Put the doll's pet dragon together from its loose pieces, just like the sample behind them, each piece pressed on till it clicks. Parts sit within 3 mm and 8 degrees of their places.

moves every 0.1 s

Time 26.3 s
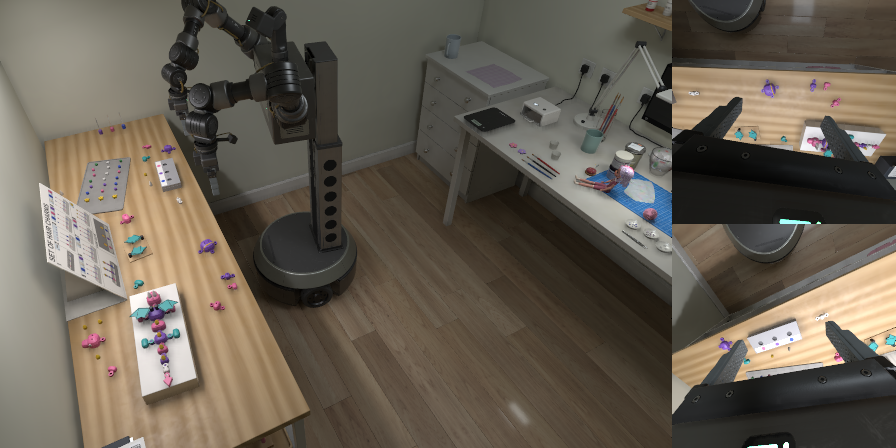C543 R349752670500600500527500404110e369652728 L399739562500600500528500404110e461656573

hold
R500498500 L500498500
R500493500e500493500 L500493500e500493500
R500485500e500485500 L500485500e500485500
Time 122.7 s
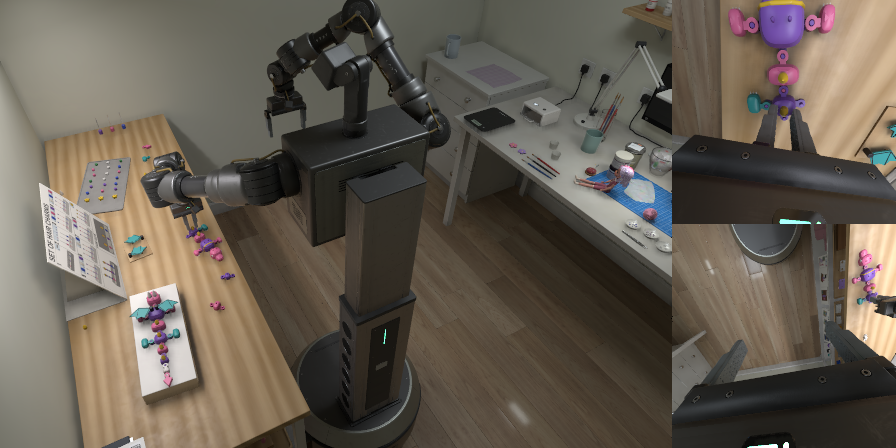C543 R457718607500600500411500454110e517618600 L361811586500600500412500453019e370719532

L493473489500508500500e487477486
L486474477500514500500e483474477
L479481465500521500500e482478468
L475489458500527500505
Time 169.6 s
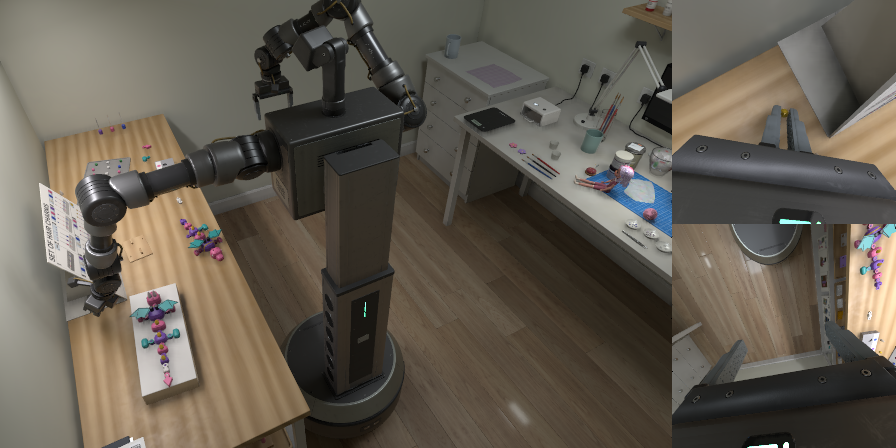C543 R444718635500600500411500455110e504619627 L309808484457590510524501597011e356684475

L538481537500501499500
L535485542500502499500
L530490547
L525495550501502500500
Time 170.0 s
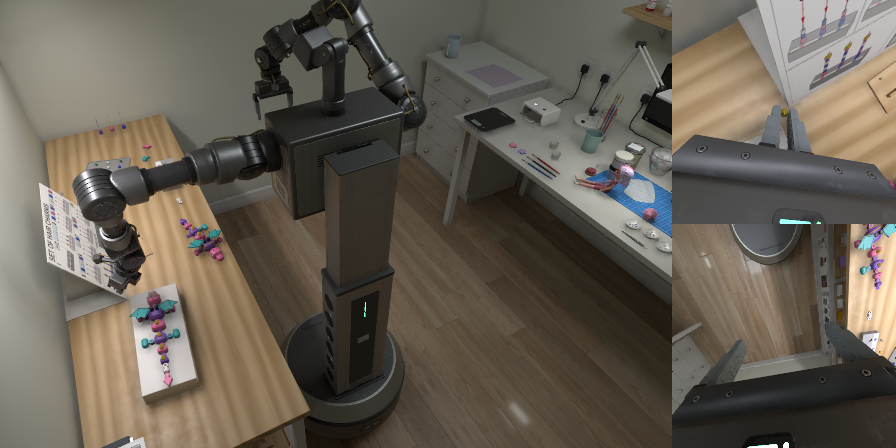C543 R444718635500600500411500455110e504619627 L325801504458590511526500597011e358678472

L520499553
L515502554500501500500
L513504555500501500500
L511506556500501500500
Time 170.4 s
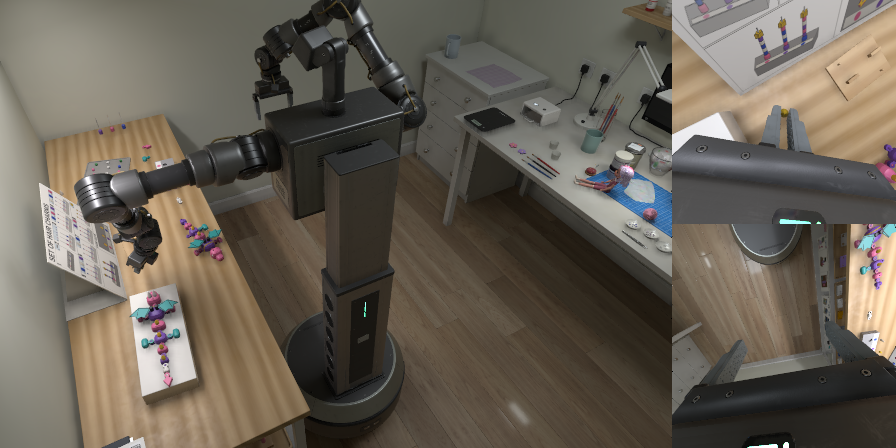C543 R444718635500600500411500455110e504619627 L332802526458590513528500596011e354685478

L509506555500501500500
L509506556500501500500
L510506556500501500500
L510505556500501500500
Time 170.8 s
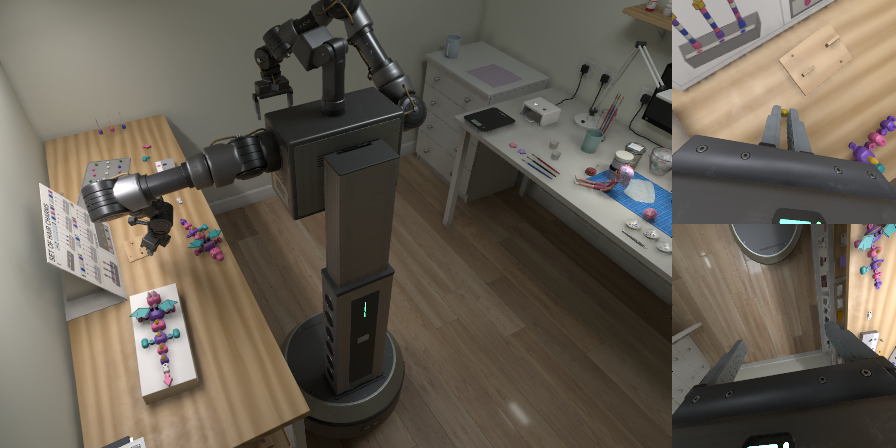C543 R444718635500600500411500455110e504619627 L336804550458590513530500595011e349698491

L510504556
L511504555e493526552
L513504555499500500500
L513502556
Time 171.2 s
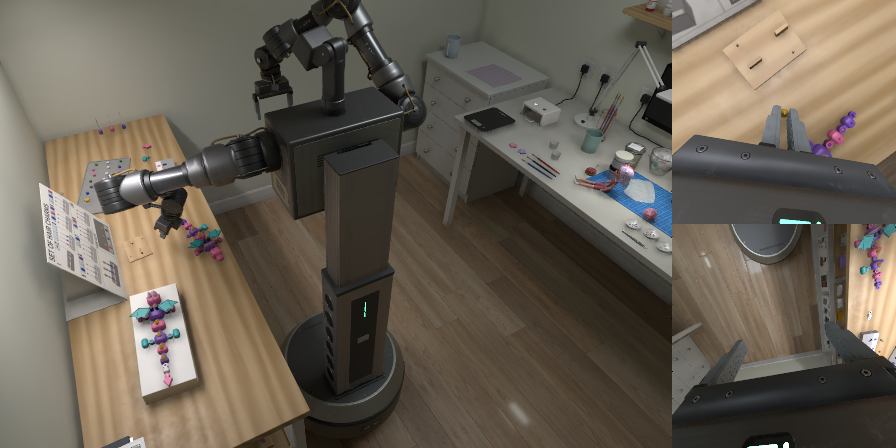C543 R444718635500600500411500455110e504618627 L340806570458590514530500595011e346709511

L513502553
L512501550
L510501542
L508501531
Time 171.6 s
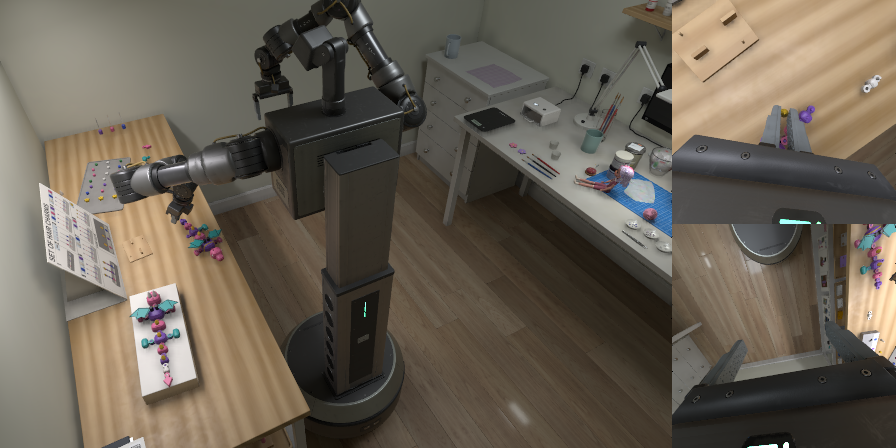C543 R444718635500600500411500455110e504618627 L345806592458590513530500595011e347716532

L505500517
L502500507
hold
hold
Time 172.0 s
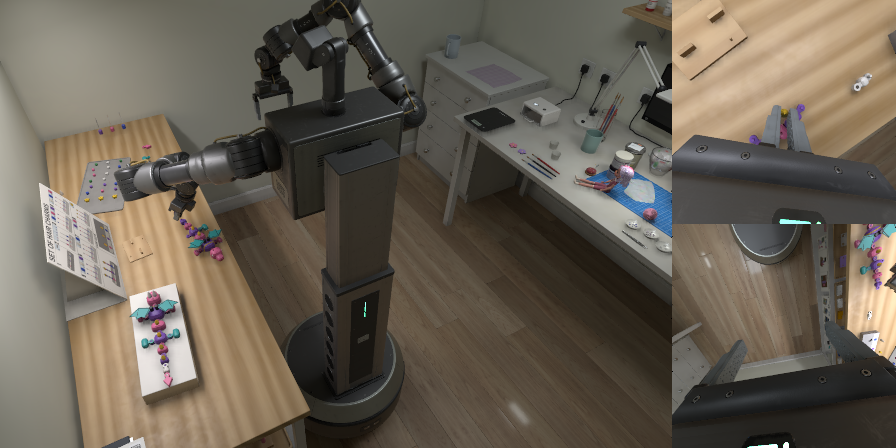C543 R444718635500600500411500455110e504618627 L346807596458590513530500595011e348718537

hold
hold
L504501508
L507503515
L507508516
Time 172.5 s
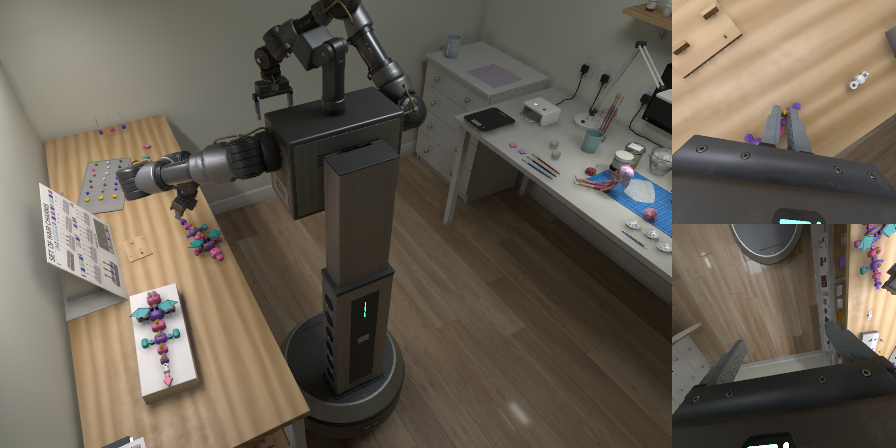C543 R444718635500600500411500455110e504618627 L347807599458590513530500595011e349719540

L505511510
L503510505
L500507501
L500504499
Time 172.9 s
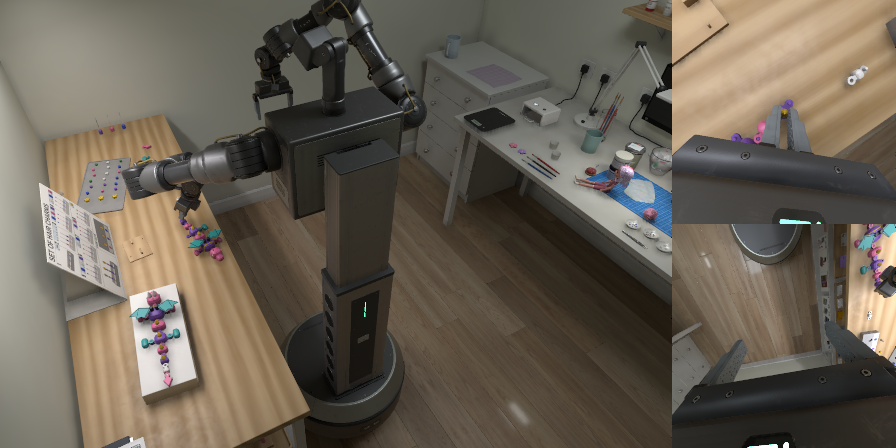C543 R444718635500600500411500455110e504618627 L348811601458590513530500595011e351721542

L501503500
L501503501
L500504500
L500506500
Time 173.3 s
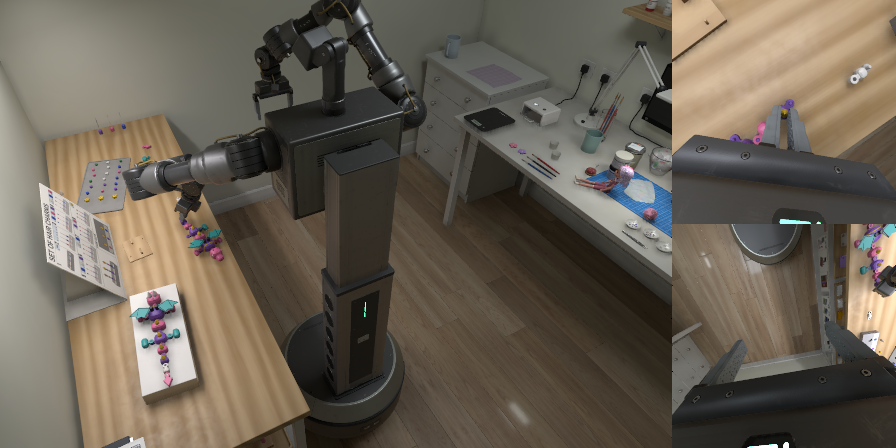C543 R444718635500600500411500455110e504618627 L348813601458590513530500595011e351722542

L500507500
L500506500
hold
L500503500
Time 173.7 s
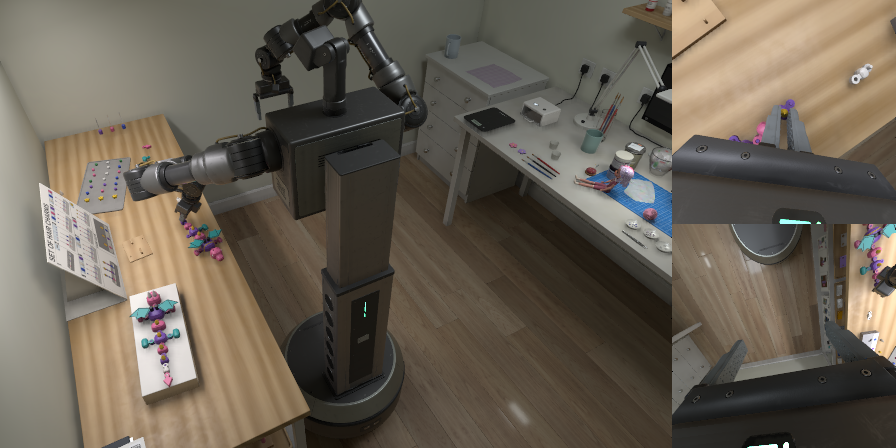C543 R444718635500600500411500455110e504618627 L348813601457589513530500595011e351723542

L500500499
L500498499
L500496500
L501495500
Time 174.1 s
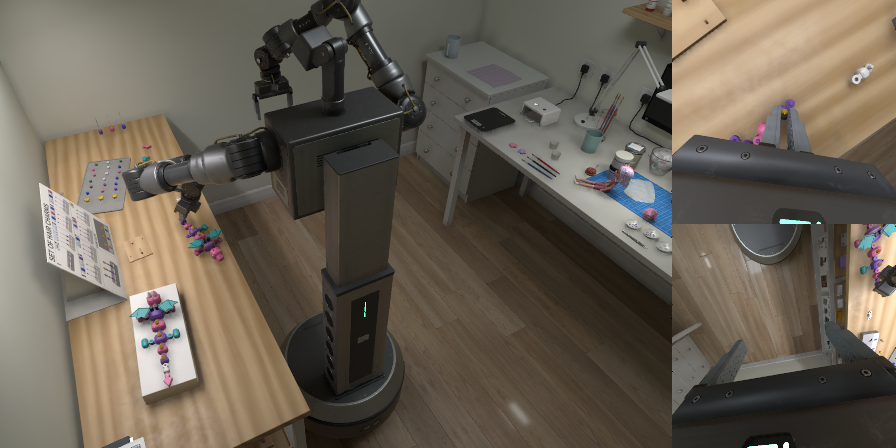C543 R444718635500600500411500455110e504619627 L348813601458590513530500595011e351722542

L501497500
hold
hold
L500502500
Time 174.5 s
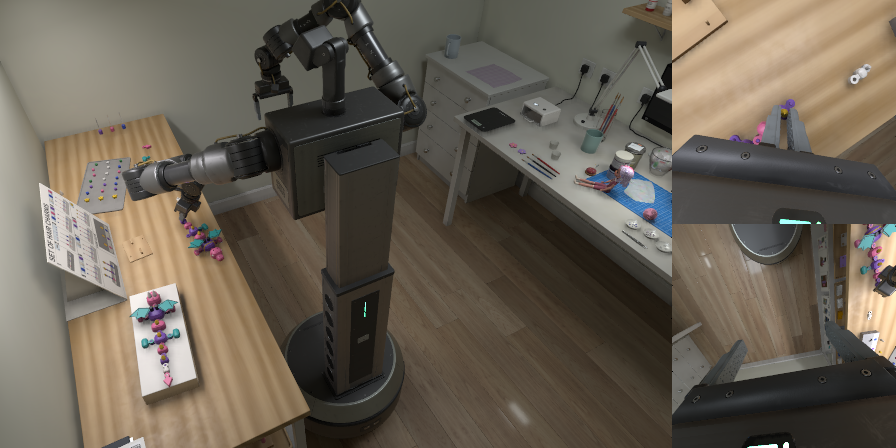C543 R444718635500600500411500455110e504618627 L348812601458590513530500595011e351722542

L500503500
hold
L501501500500500500510
L501500500500500500509
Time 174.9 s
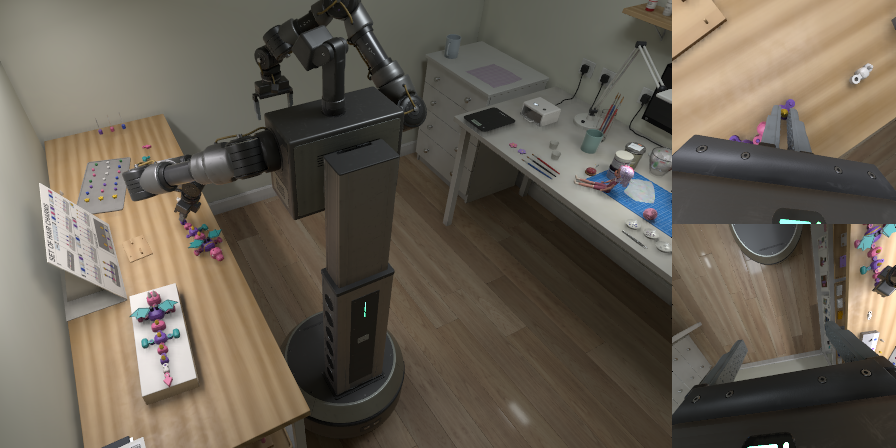C543 R444718635500600500411500455110e504618627 L348813601458590513530500595011e351723542

hold
L500500500
L500498500
L500488499
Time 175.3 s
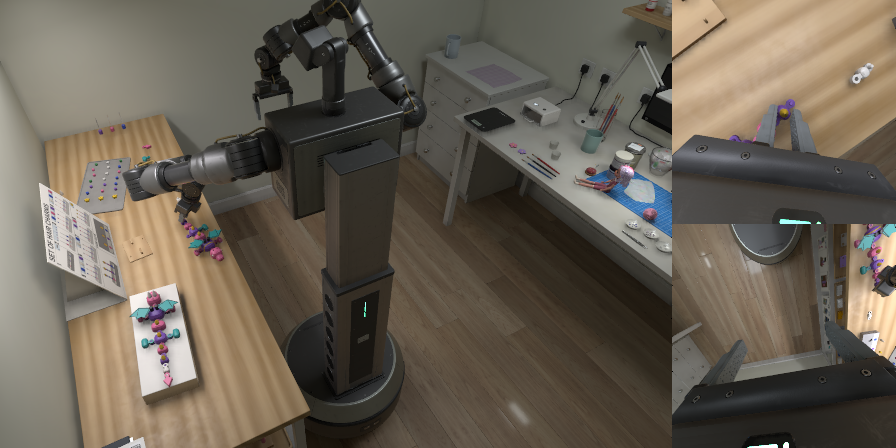C543 R444718635500600500411500455110e504618627 L348813601458590513530500595020e351722542

L499477498500498500500
L496477492500487498500e495483508
L494484485499476495500e496479515
L494492486499475495500e498481516
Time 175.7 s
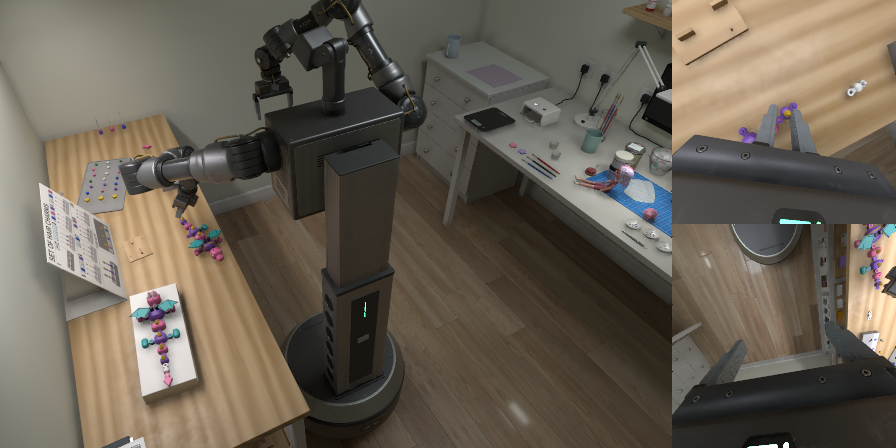C543 R444718635500600500411500455110e504619627 L347805598459591506514499599020e349716545

L496496490499480496500e499486512
L498499494499489498500e500493508
hold
hold
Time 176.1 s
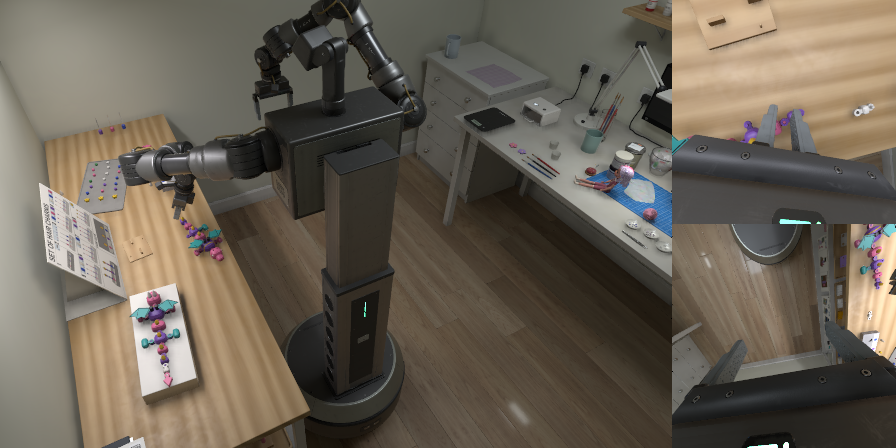C543 R444718635500600500411500455110e504619627 L346804595462593498495500600020e349712548

hold
B501500500
B507500500
B519500500
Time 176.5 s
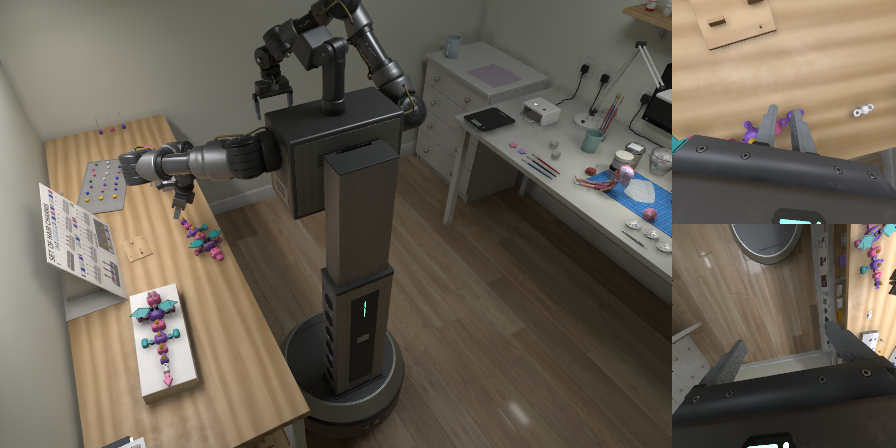C543 R444718635500600500411500455110e503618628 L346804595462593498495500600020e349712549

B532500499
B543500499
B553500499
B560500499
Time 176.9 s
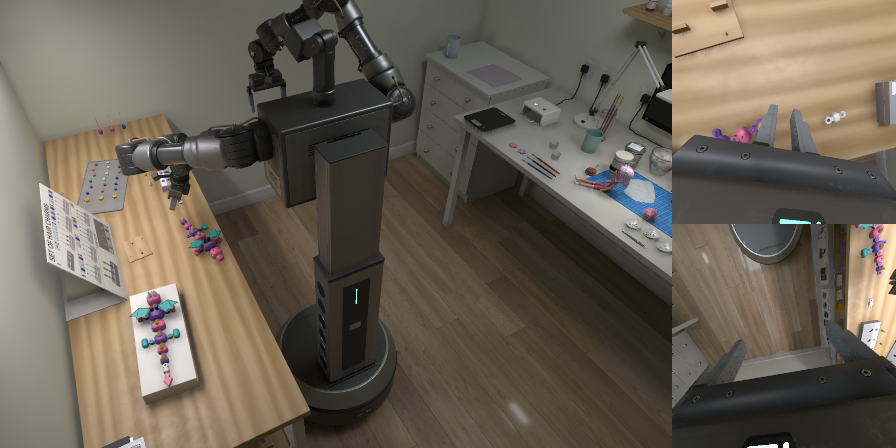C543 R437718648500600500411500455110e495618644 L339804608462593498495500600020e341712564

B562500499
B563500499
B560500500
B553500500
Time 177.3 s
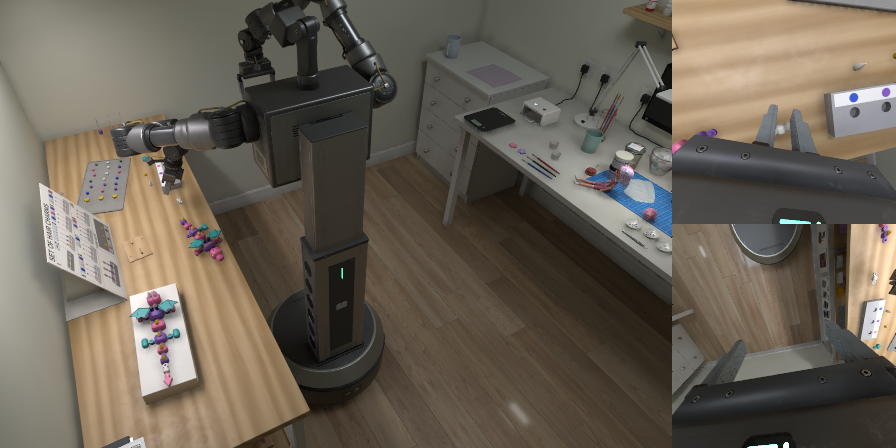C543 R425718673500600500411500455110e483618667 L327804632462593498495500600020e329712588

B544500500
B532500500
B519500500
hold
